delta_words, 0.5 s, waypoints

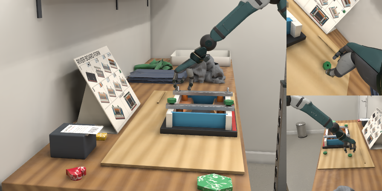R 180 402 1868, 0 100 0, -99 0 11, 27, tips 15 18 125, 15 76 125, 7 44 74. Base. Camera 462, 0 23 97, 100 1 0

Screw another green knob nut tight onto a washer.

R left 1 down 31 away 1 tipaway 0 open 1t499500500i500501500m500500498 B500500500
